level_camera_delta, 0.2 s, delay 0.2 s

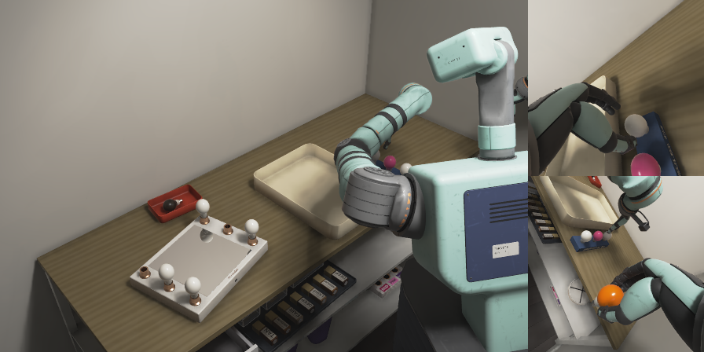R 616 814 1322, 0 100 0, -90 0 43, 28, tips 13 19 105, 18 60 105, 3 59 105. L 297 898 1375, 0 100 0, 91 0 -42, 47, tips 13 -11 104, 18 -70 105, 4 -71 105. Base. Camera 995, -2 59 81, 100 4 0

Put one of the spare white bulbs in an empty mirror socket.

R500500500500500500485t501512497i500491498m500498499 L499535502500500500474t500487500i500514500m500514500
